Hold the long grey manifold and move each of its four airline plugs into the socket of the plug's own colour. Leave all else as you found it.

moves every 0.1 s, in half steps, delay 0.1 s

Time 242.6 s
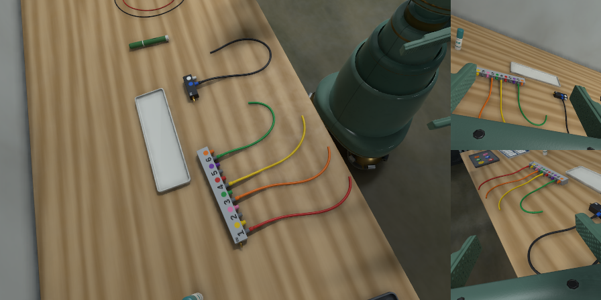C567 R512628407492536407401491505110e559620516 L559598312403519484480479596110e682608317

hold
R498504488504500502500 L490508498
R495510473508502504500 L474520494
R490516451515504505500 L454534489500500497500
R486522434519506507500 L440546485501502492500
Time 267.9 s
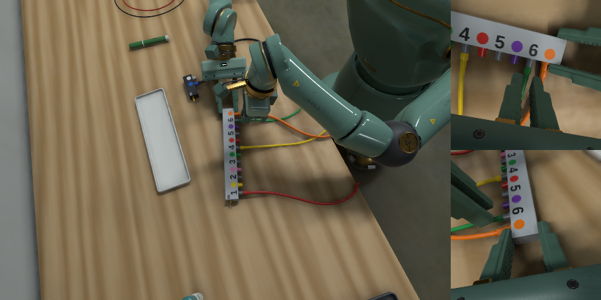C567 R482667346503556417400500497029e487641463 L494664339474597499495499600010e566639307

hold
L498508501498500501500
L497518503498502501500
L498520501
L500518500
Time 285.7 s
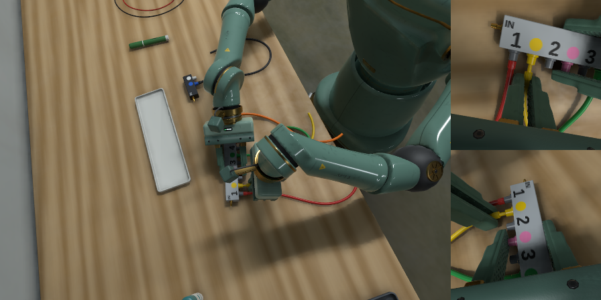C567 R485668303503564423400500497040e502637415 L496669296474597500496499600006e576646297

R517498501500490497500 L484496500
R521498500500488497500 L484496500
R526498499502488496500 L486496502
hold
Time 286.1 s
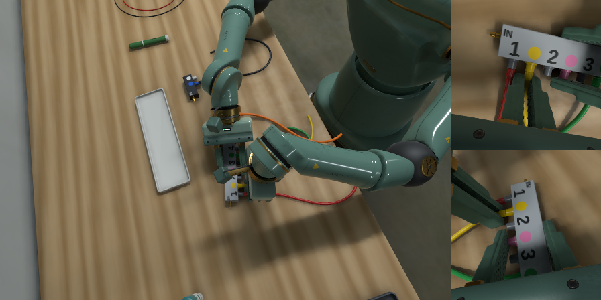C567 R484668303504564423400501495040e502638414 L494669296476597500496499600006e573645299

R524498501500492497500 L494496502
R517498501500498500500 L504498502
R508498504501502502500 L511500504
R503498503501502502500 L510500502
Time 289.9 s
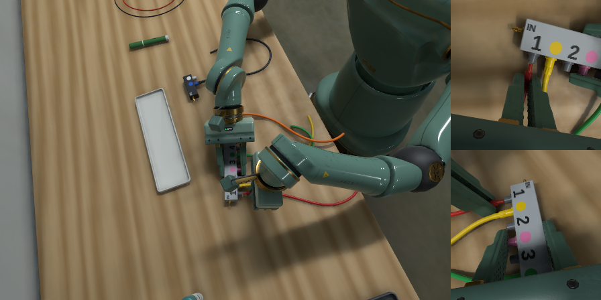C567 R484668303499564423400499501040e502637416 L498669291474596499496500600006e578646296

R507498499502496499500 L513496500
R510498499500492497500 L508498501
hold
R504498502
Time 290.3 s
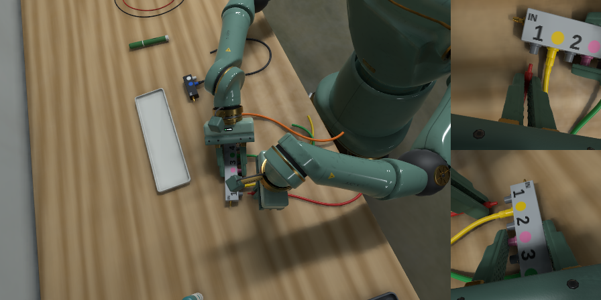C567 R485668303502564423400500497040e502637415 L500669291474597499496500600006e579647294

L501496502
hold
R501498502500500500512
hold
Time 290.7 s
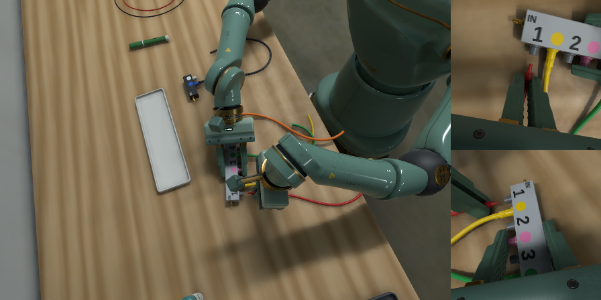C567 R485668303502564423400500497049e502637415 L500669291474597499496500600006e579646294

hold
hold
R501494502 L503496500
R501482502 L503482500
R501470504 L502468506501498502500
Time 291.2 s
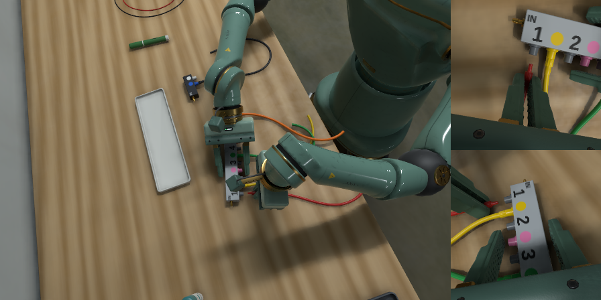C567 R485667303502564423400500497052e502637415 L500668291474597499496500600006e579646294

R501472523 L502470527
R501482544 L502484551
R498490565 L496492579
R498492581 L495492596502500499500
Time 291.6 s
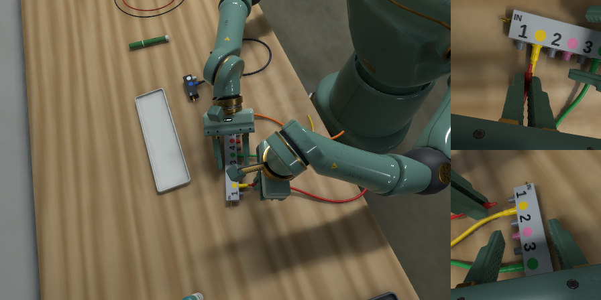C567 R485662310502564423400500497052e496634425 L500664299473596499495500600006e578643295

R498496591 L497496605
R499500588 L497502602
R499504567e482492565 L497504576
R501504541e491492539 L499502548
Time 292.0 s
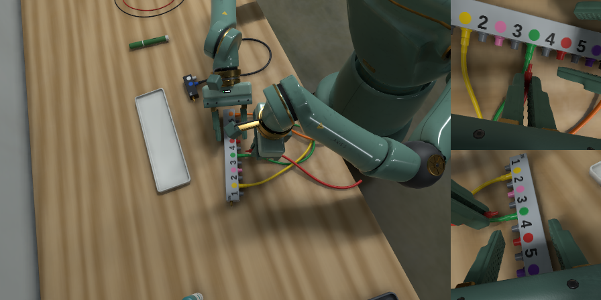C567 R484662328502564423400500497052e490633443 L499664320474596499495500600006e574642299

R503500519e496498517 L501500523
Re498502504
hold
hold
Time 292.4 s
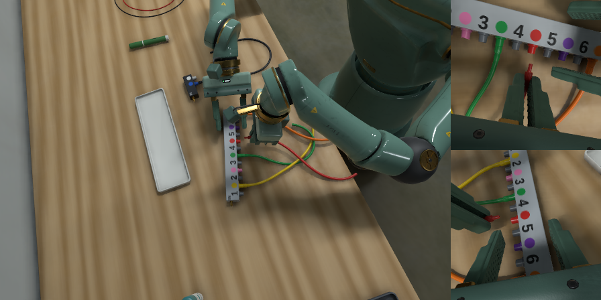C567 R485663332502564423400500497052e489633445 L499664324474597500496499600006e573642299

R501510502 L500508500
R500522503501500502500 L497520500
R498522501 L496522501
R501514502 L497516500
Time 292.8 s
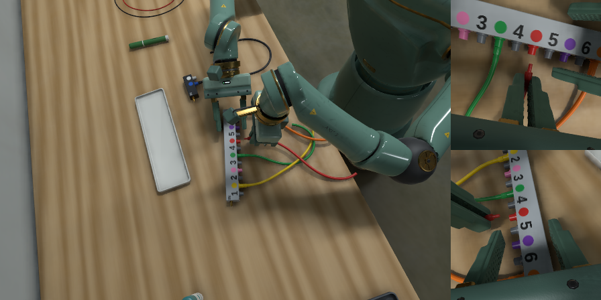C567 R484666332502565424400500497052e489634445 L498667324474597500496499600006e573644300

R503508500 L497508500
L497502500
hold
R501498502
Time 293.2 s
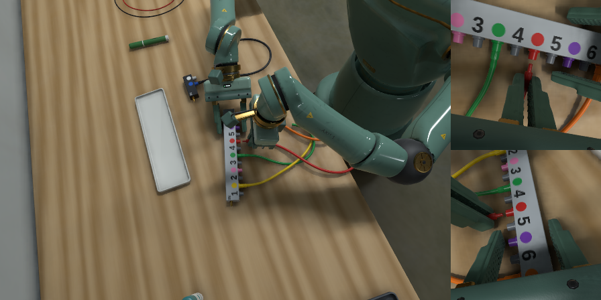C567 R484668332502565424400500497052e489635445 L497669324474597500496499600006e573645300

R501498502500500500460
R501498502500500500460
R501498502500500500460
hold
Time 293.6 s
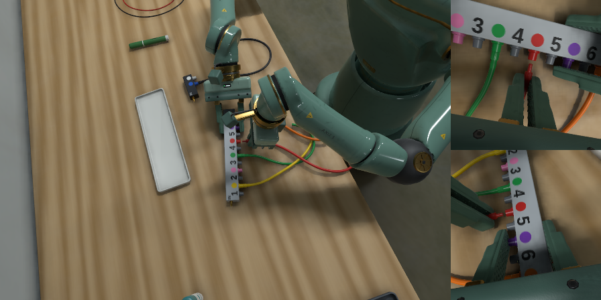C567 R484668332502565424400500497040e489635446 L497669324474597500496499600006e573645300

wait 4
L496498501
R503498500500498500500 L490498501
R504498499499496498500 L487496500
R507498499500494497500 L487496500
R513500500500494497500 L487496500
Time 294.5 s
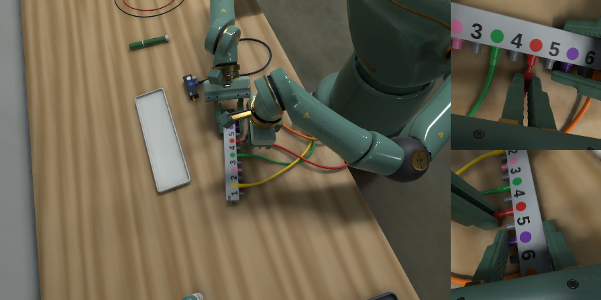C567 R484668332503565424400500496040e489635445 L495669324474597500496499600006e571645302

R518500500500492497500 L484496500
R521500500500490497500 L484496500
R523500499500488497500 L484496500
L489496499498500504500
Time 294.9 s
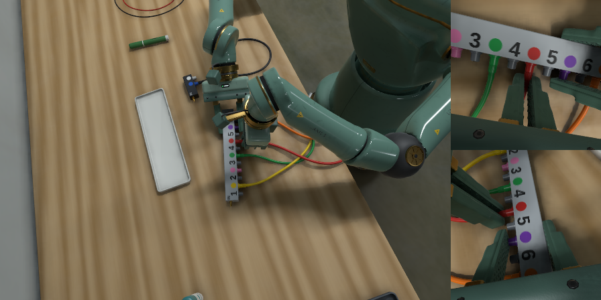C567 R484668332504565424400500496040e489636445 L493669324476597500496499600006e569644304

R524500498500490497500 L494496500
R517500499500496500500 L504498502
R508500501500504500500 L513500502
R504498502500504500500
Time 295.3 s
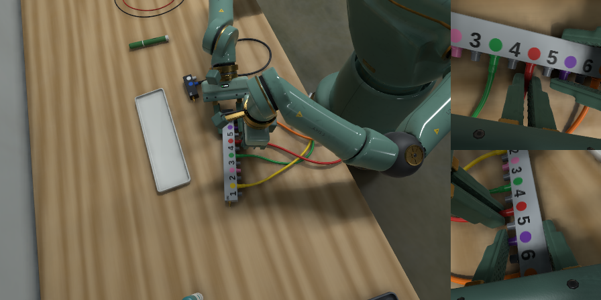C567 R484668332503565424400500496040e489635445 L494669324475597499496500600006e570645302

hold
R496498501
L504498502
L504498502500502500510
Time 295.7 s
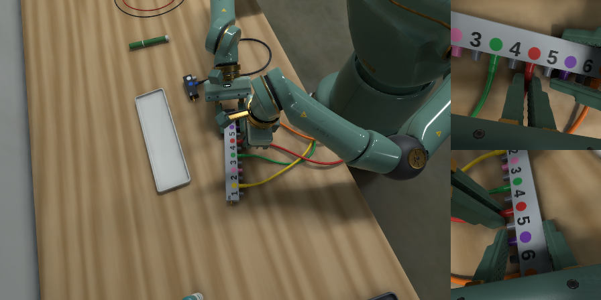C567 R485668332503565424400500497040e489635445 L494669324473596499496499600006e571645302

L504498502500502500507
L503496500
R503498500 L503482500
R503500500500498500500 L504466499500498500500
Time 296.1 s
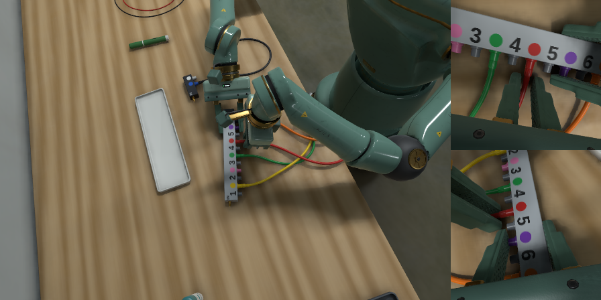C567 R484668332502565424400500497040e489635446 L494668324474596500496499600013e571644302

L502458493500496500500
R502498499 L499456480500496500500
R497498484500496500500 L493452461500492500500
R491496465500492500500 L489448441500490500540
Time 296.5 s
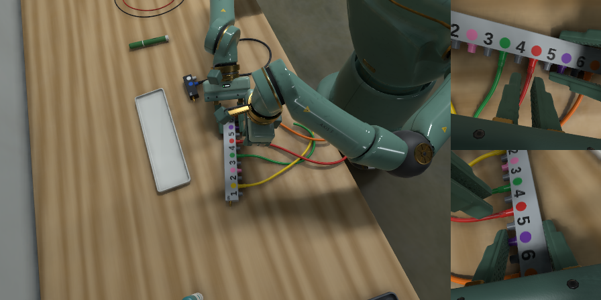C567 R484668331503565424400500496040e489635444 L494659321474596499493499600013e570637302

R484496448500490500500 L487450429500490500540
R477496436498488501500 L488454427498488501535
R476498431498486501500 L488458424498488501500
R477500433498488501500 L488462427498490501500
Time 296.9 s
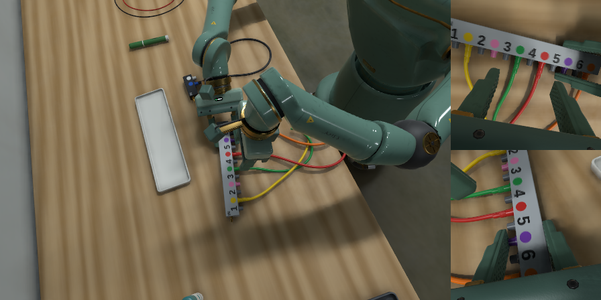C567 R480667319511565425401501487040e495638427 L491649305474596497485499599060e569629305

R483500449498492501500 L490472442498492501500
R490500469500494503500 L494482465498494501500
R496500485 L497490484
R499500496500500500512
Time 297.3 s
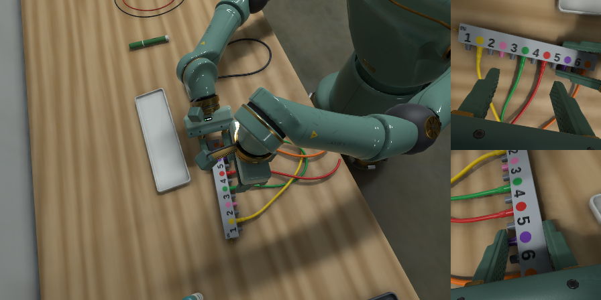C567 R477667310516565425402500479040e503638413 L489644295474596496480499598060e566624309

hold
hold
hold
R501494502
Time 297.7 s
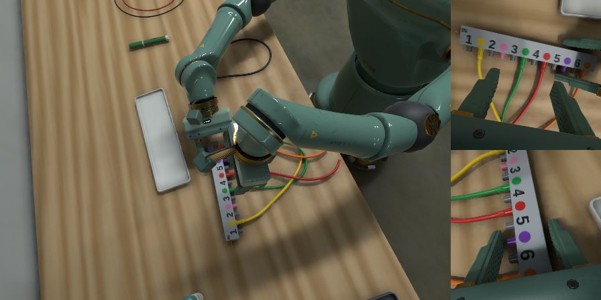C567 R476668309516565425402501480052e503638413 L489644294474596495480499598060e567624309

R501480502
R500464503
R499446511
R497434521
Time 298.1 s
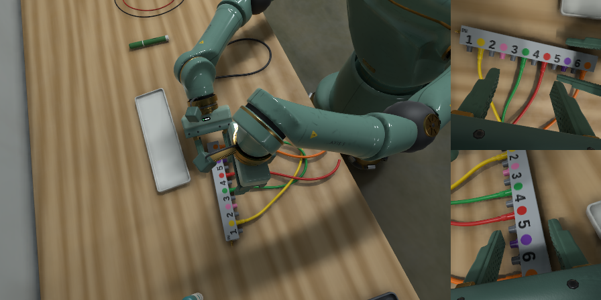C567 R476663310516565425402501480052e503634414 L489644294474596495480499598060e567624309

R494432534
R495440538
R494456534
R498474523
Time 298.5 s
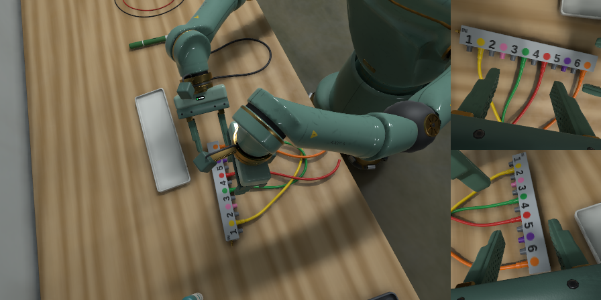C567 R475649317515565425402500480052e499628421 L489644295474596495480499598060e567624309

R499488511
hold
hold
hold
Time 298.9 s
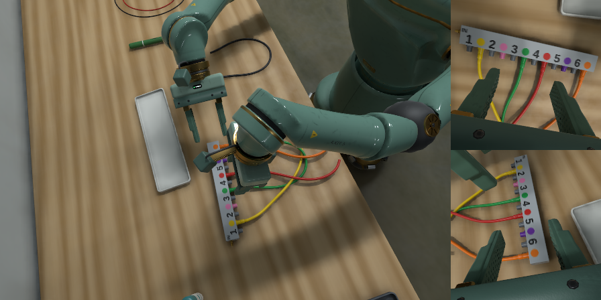C567 R474647319515565425402500480052e498627423 L489644294474596495480499598060e567624309

hold
hold
hold
hold
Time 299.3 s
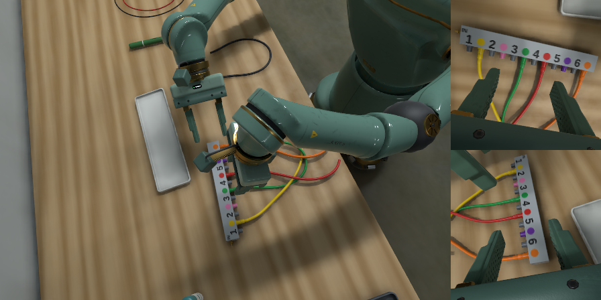C567 R474647319516565425402501480052e498627422 L489644294474596495480499598060e567624309

hold
hold
hold
hold
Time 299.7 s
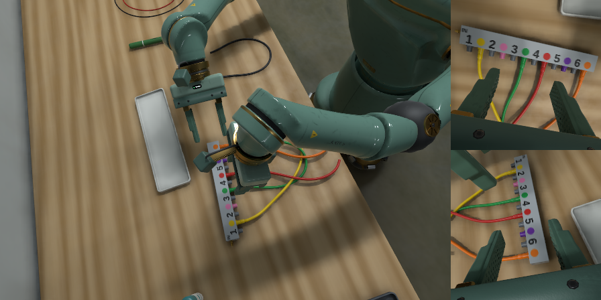C567 R474647319516565425402501480052e498627422 L489644294474596495480499598060e567624309

done
